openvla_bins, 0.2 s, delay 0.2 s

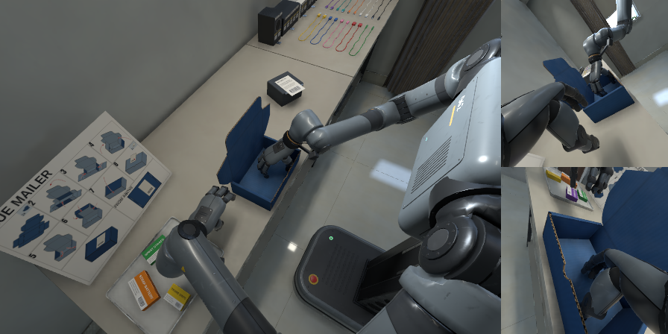R 95 14 875, 13 54 83, -97 22 1, 62, tips 17 7 124, 27 85 125, 6 86 124, -16 86 121. L -75 126 706, 19 17 97, -30 95 -11, 63, tips 16 -7 124, 27 -86 125, 6 -86 125, -16 -86 121. Base. Camera 1565, -4 -55 -84

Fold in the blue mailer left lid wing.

128 128 128 128 128 128 168 128 128 128 128 129 128 128 128 128 128 128 128 113 115 140 139 132 128 166 128 128 128 128 128 128 128 128 128 128 128 128 128 128 128
